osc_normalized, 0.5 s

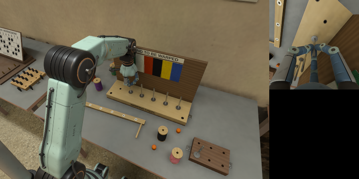R 499 13 114, -2 -1 -100, 100 0 -2, 2, tips 0 -9 145, 8 5 145, -8 4 144. Base. Camera -34 -297 753, 59 31 -75, 42 -90 -4

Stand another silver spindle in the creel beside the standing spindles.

[-0.004, -0.014, 0.224, 0.000, 0.000, 0.000, 0.54, 0.000, -0.153, 0.035, 0.162, 0.086, 0.051, -0.158, 0.097, 0.048, 0.000, 0.000, 0.000]
